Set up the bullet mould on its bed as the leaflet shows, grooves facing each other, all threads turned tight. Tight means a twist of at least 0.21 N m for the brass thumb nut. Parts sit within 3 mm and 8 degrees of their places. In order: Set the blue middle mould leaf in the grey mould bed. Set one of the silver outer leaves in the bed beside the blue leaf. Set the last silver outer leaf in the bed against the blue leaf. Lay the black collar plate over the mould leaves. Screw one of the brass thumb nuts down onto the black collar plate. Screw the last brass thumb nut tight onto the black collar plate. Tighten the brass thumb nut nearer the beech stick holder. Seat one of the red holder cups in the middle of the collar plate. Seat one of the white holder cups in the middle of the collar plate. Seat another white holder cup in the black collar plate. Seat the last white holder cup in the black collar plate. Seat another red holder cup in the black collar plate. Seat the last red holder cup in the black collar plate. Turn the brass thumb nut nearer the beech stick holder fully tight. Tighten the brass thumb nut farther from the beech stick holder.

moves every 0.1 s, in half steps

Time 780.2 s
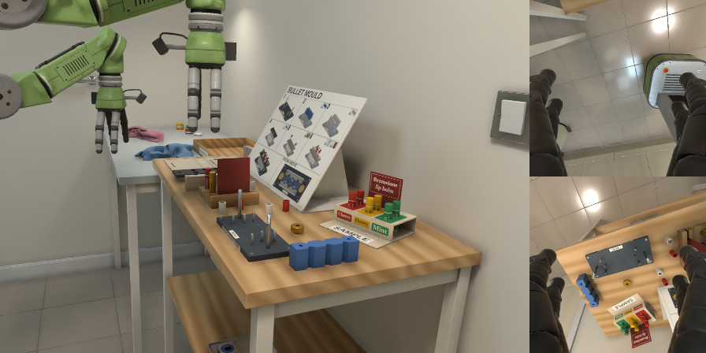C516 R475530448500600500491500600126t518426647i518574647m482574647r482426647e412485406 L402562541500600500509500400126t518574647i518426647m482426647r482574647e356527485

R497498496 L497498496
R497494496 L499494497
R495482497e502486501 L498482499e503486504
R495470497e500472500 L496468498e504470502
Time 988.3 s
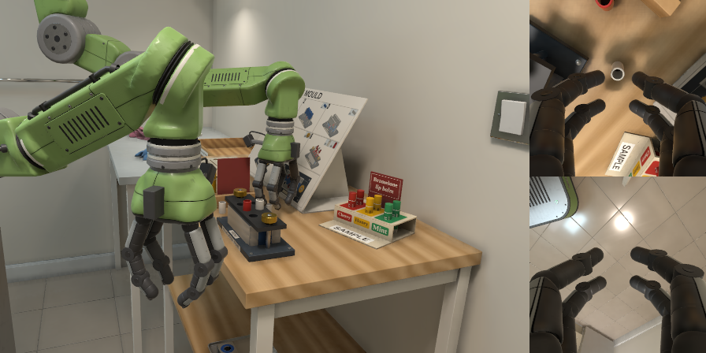C516 R475570370500600500594500466028t518478647i518522647m482522647r482478647e406534393 L510579481500600500557500582028t518522646i518478646m482478647r482522647e434514494

L496518501t500492500i500508500m500508500r500491500
L498514501t500493500i500505500m500505500r500495500
Lt500496499i500507498m500507498r500493498
Lt500499500i500501500m500502500r500498500
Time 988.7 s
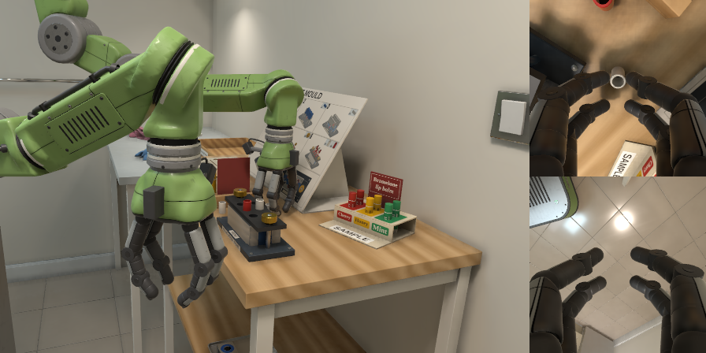C516 R475570370500600500594500466028t518478647i518522647m482522647r482478647e406534393 L510583482499600500557500582016t518516646i518483646m482484647r482516647e434515494

L498498499t500496500i500504500m500504500r500495500
Lt500497501
Lt500496500i500504500m500503500
Lt500497499i500506498m500505498r500495498
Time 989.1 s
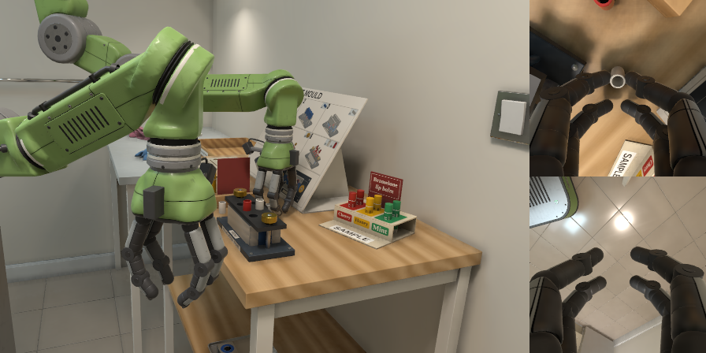C516 R475570370500600500594500466028t518478647i518522647m482522647r482478647e406534393 L510583481500600500557500582013t518514647i518485647m482488646r482511647e434515494

L498496501t500492496i500513494m500512495r500488494
L498482499500502500500t500488494i500518491m500516492r500484492
L496462493500508500500i500517492m500512494r500488494
L489444472502528501500i500517492m500511494r500489494
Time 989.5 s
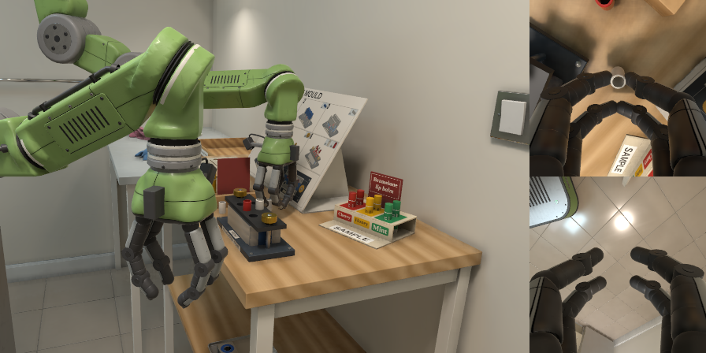C516 R475570370500600500594500466028t518478647i518522647m482522647r482478647e406534393 L510580481500600500558500581010t518513646i518487646m482494644r482505644e434514493

L480432451503550503500e498466479
Re500496500 L474432429505572504500e498458468
L470440413505586504500
L467454408507590504500
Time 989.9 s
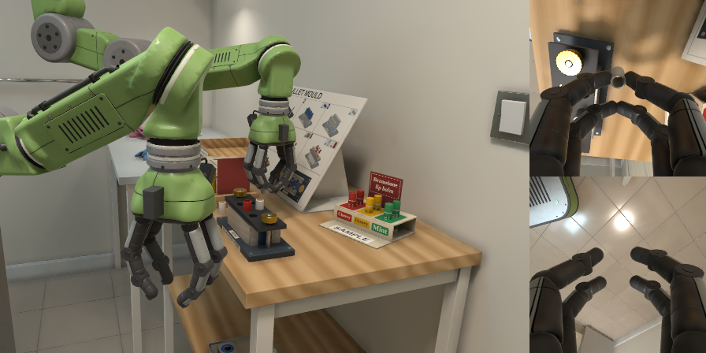C516 R475571370500600500594500466028t518478647i518522647m482522647r482478647e406534393 L505565466499600504591499542010t518513646i518487646m482494643r482505643e432507487

L467468408507592504500
L469486411508590502500
L469500415506588500500
L473512426504576499500
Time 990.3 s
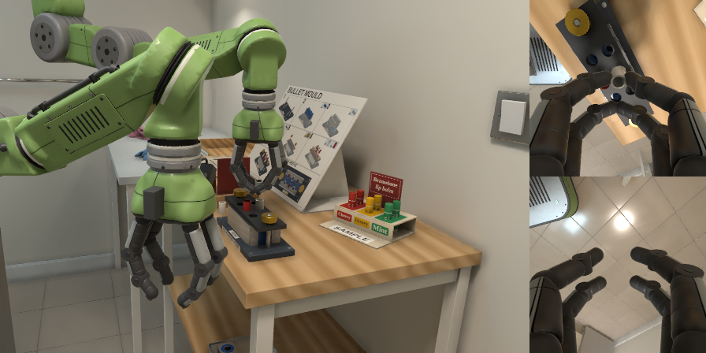C516 R475571370500600500594500466028t518478647i518522647m482522647r482478647e406534393 L499562447503599510597500476010t518513646i518487646m482494643r482505643e429503478

L478518444504558499500
L484524467502536499500
L492524483500520500500
L497516495
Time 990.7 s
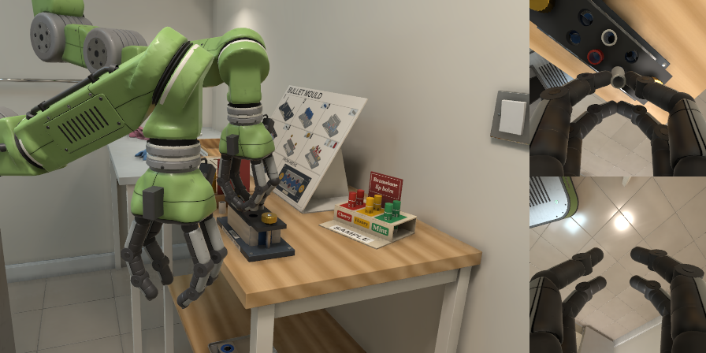C516 R475570370500600500594500466028t518478647i518522647m482522647r482478647e406534393 L496566438506599511585500447010t518513646i518487646m482494643r482505643e427504475

hold
hold
L497498503
hold
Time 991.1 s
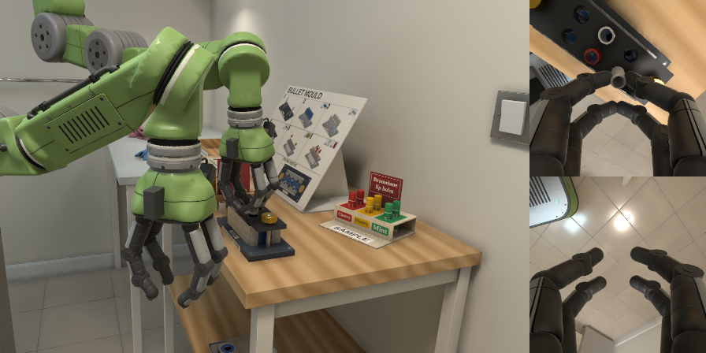C516 R475570370500600500594500466028t518478647i518522647m482522647r482478647e406534393 L495567438506599511585500447010t518513646i518487646m482494643r482505643e427504475

hold
L498500501
L498502501
L498504501
hold
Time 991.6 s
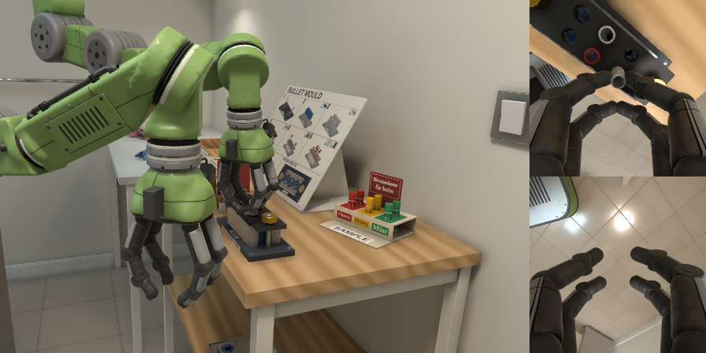C516 R475570370500600500594500466028t518478647i518522647m482522647r482478647e406534393 L495568438506599511585500447010t518513646i518487646m482494643r482505643e427505475

L498502501
hold
L496500501
L496500501498500499500
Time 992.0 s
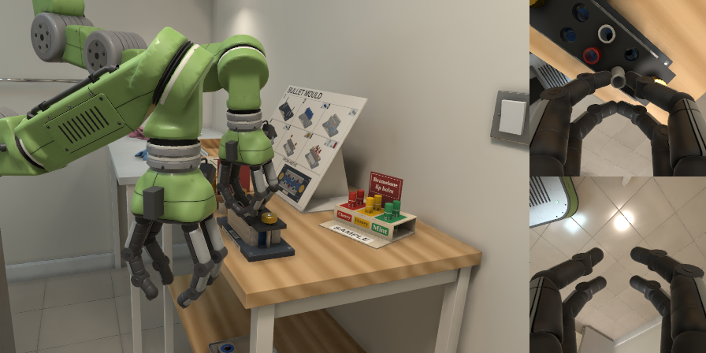C516 R475570370500600500594500466028t518478647i518522647m482522647r482478647e406534393 L495568437506599511585500447010t518513646i518487646m482494643r482505643e427505474

L498500501495500503500
L501500504491500504500
L502500507488500505500
L502498509490500508500t500488494i500516493
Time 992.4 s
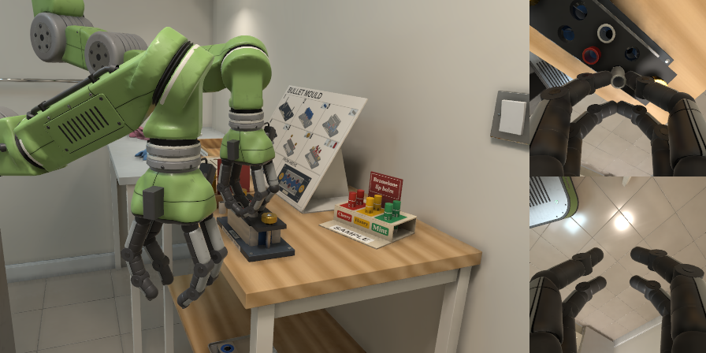C516 R475570370500600500594500466028t518478647i518522647m482522647r482478647e406534393 L495569438504600505585499447010t518513646i518487645m482494643r482505643e428506476

L500498506493500504500
hold
hold
hold
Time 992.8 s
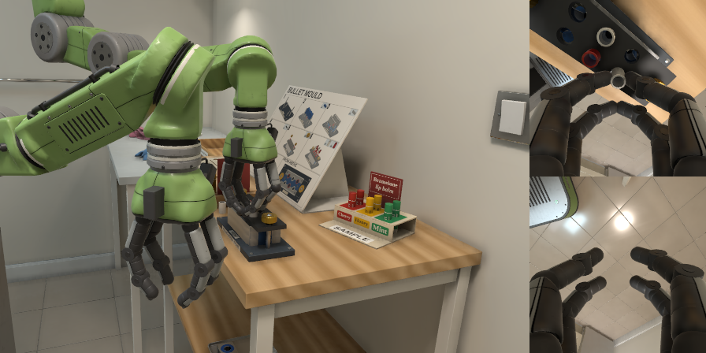C516 R475570370500600500594500466028t518478647i518522647m482522647r482478647e406534393 L496569438502600502585499447010t518513646i518487645m482494643r482505643e428506477

R491498487500504500500 L498502501
R483498471500510500500 L498504501t500491496i500512495m500508496r500492496
R472498445500518500500 L498504501t500497499i500504499m500503499r500497499
R460498425500524500500 Lt500501500i500499500m500499500r500501500
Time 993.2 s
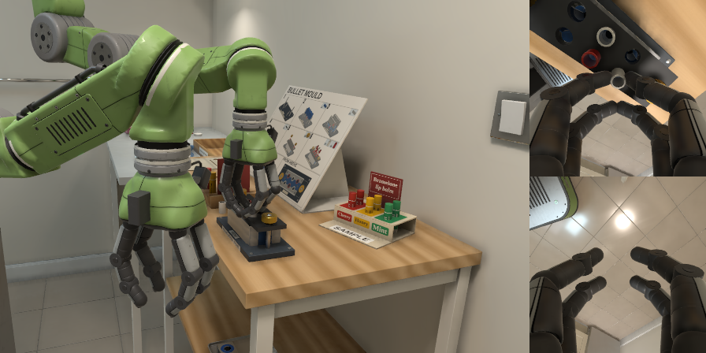C516 R472570363500600500591500459028t518478647i518522647m482522647r482478647e405534391 L496570438502600502585500447011t518513646i518486646m482494643r482505643e428506477

R459498422500524500500 L498500501t500501500i500499500m500499500r500501500
R465498432500520500500 Lt500502500i500499500m500498500r500502500
R474498451498514499500 Lt500502500i500498500m500498500r500502500
R483498471498510499500 L499496502t500503500i500497500m500497500r500503500
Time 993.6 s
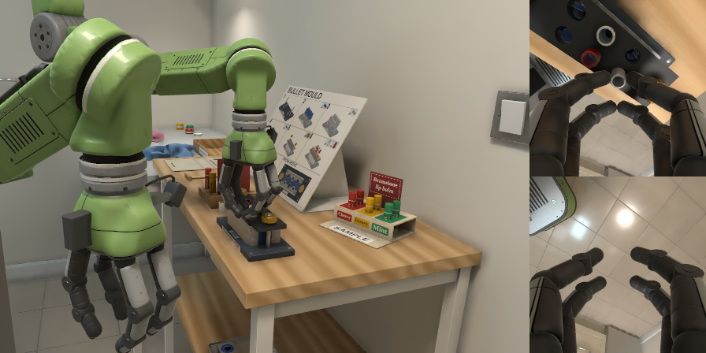C516 R465570348500600501584500446028t518478647i518522647m482522647r482478647e402534386 L496570438502600502585499447015t518516646i518485646m482491644r482508644e428506477

R491498487 L499484504m500497500r500503500
L497472503m500493501r500508501
L498462501t500501500m500493502r500508502
L498462501499500502500t500503500i500497500m500492502r500509502
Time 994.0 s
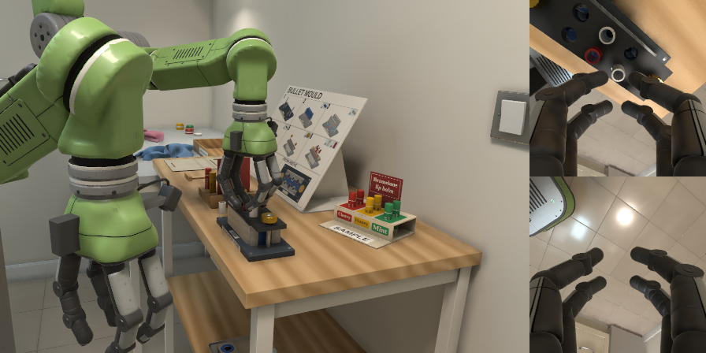C516 R464571346500600500583500444028t518478647i518522647m482522647r482478647e402534386 L496565438502600502585499447020t518518646i518482646m482486645r482514645e428504477

L498472501497500503500t500504501i500496501m500493502r500508502
L499486504
L499496504498500501500
Li500499500m500498500
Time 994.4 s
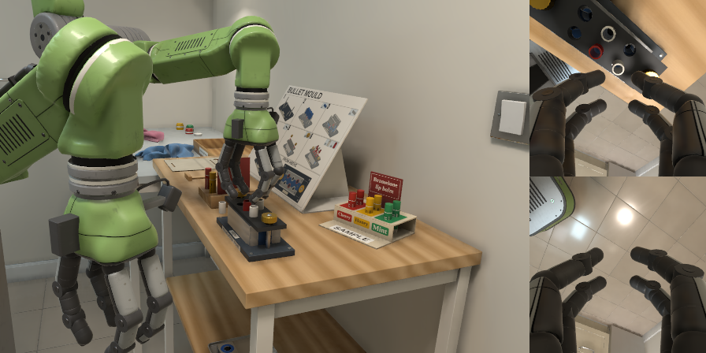C516 R464571346500600500583500444028t518478647i518522647m482522647r482478647e402534386 L496561438500600500585500447027t518522647i518479647m482479646r482521646e429502477

hold
Lm500499500
hold
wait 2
R498496501
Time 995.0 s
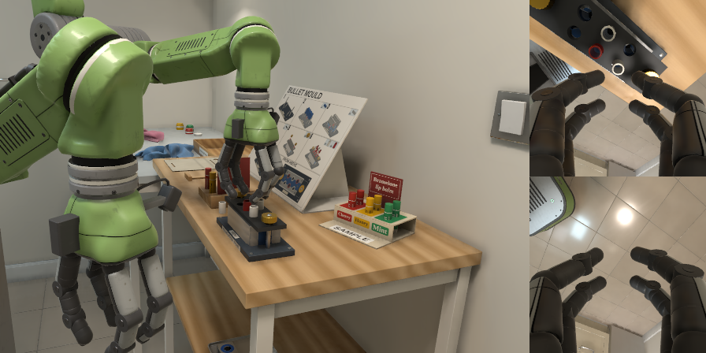C516 R464571346500600500583500444028t518478647i518522647m482522647r482478647e402534386 L496561438500600500585500447028t518522647i518478647m482478646r482522646e429502477

hold
hold
hold
B501503500
B504514500
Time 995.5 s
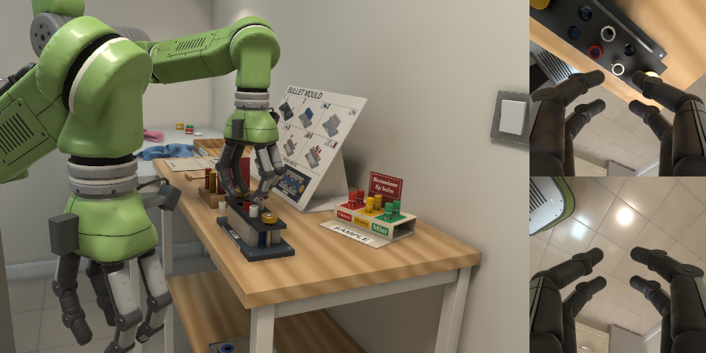C516 R464570346500600500583500444028t518478647i518522647m482522647r482478647e402534386 L496561438500600500585500447028t518522647i518478647m482478646r482522646e429502478

B509528499
B514542499
B516551500
B517555500
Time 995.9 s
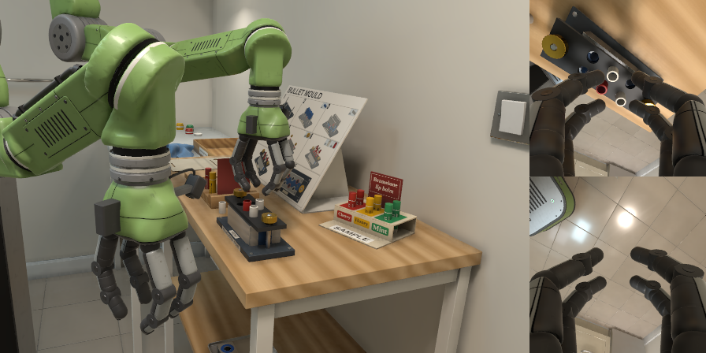C516 R471571361500600500583500444028t518478647i518522647m482522647r482478647e410534402 L503561453500600500585500447028t518522647i518478647m482478646r482522646e436503493

B517554500
B516549500
B513539500
B508526499
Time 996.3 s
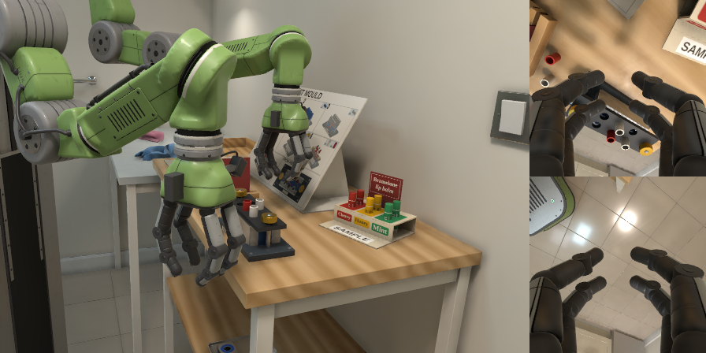C516 R481570383500600499583500444028t518478647i518522647m482522647r482478647e419534421 L513561475500600499585500447028t518522647i518478647m482478646r482522646e446503513

R494502490 B503511499
hold
hold
hold
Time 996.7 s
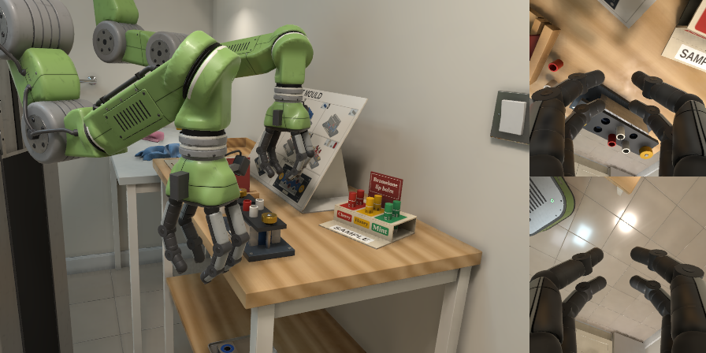C516 R481570385500600500583500444028t518478647i518522647m482522647r482478647e420534424 L514561476500600500585500447028t518522647i518478647m482478646r482522646e447502516

hold
hold
hold
hold
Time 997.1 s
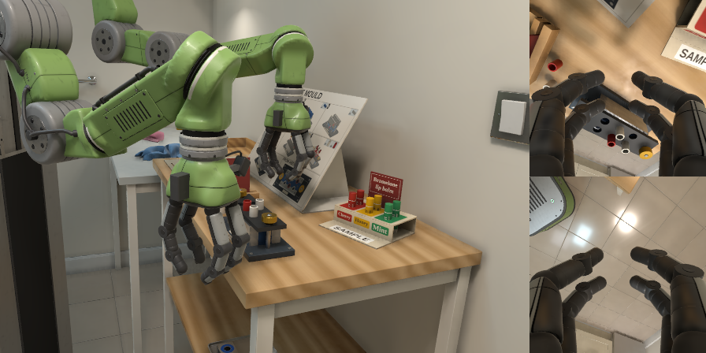C516 R482570385500600500583500444028t518478647i518522647m482522647r482478647e420534424 L514561476500600500585500447028t518522647i518478647m482478646r482522646e447503516

hold
hold
L487500501500488500500
L476502506500470500500
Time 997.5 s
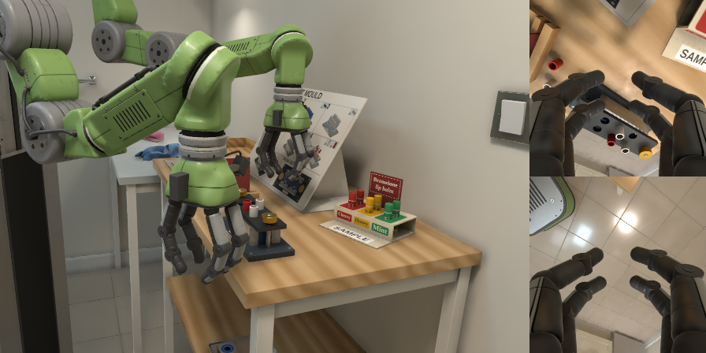C516 R481570384500600500583500444028t518478647i518522647m482522647r482478647e420534424 L513561476500600500586500450028t518522647i518478647m482478646r482522646e446503516

L458504511500448500500
L443504513500430500500
L430508512500416500500
L424508513500408500500
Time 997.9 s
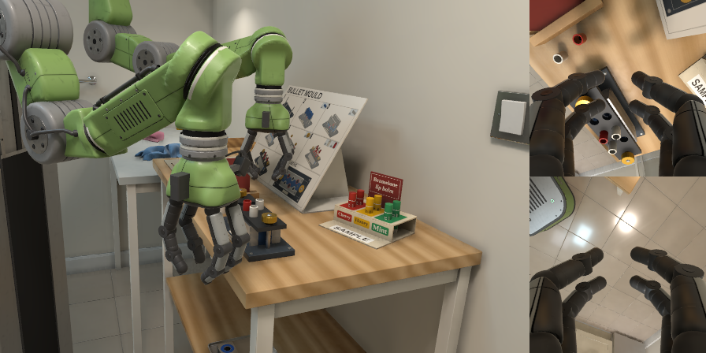C516 R482570385500600500583500444028t518478647i518522647m482522647r482478647e420534424 L504562478501600500599499488028t518522647i518478647m482478646r482522646e437509520

L425510511499408502500
R499498502 L431512510499414502500
L441516511499428502500
L454518510499442502500
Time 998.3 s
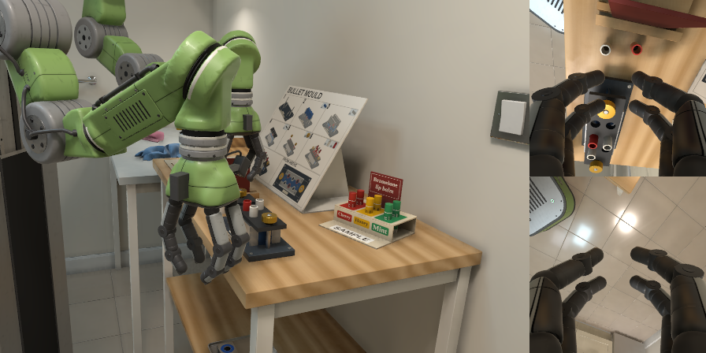C516 R482570385500600500583500444028t518478647i518522647m482522647r482478647e420534424 L489565480501600500586499551028t518522647i518478647m482478646r482522646e425516526

L469520506499462502500
L484520504499480502500
L493514502
L498504501500498500500
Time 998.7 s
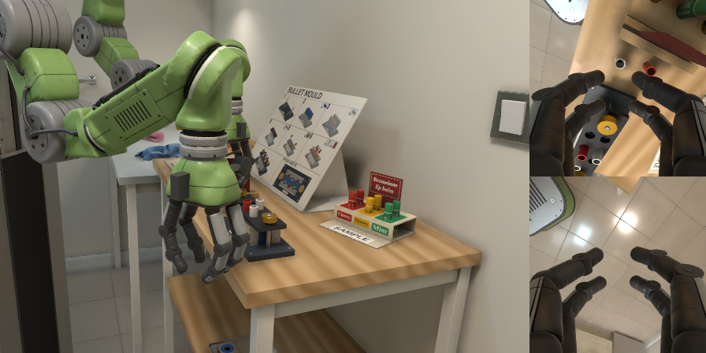C516 R482570385500600500583500444028t518478647i518522647m482522647r482478647e420534424 L483569481500600499571500571028t518522647i518478647m482478646r482522646e422519528

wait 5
L499500504
hold
hold
hold
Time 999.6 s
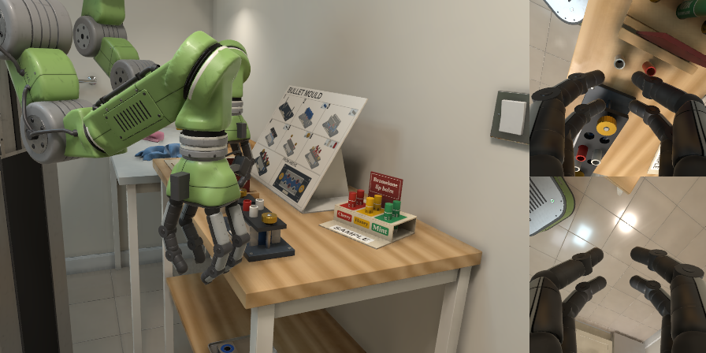C516 R482570385500600500583500444028t518478647i518522647m482522647r482478647e420534424 L483569481500600500570500571028t518522647i518478647m482478646r482522646e422519528

L498512501
L497526503
L499536504
L499542502
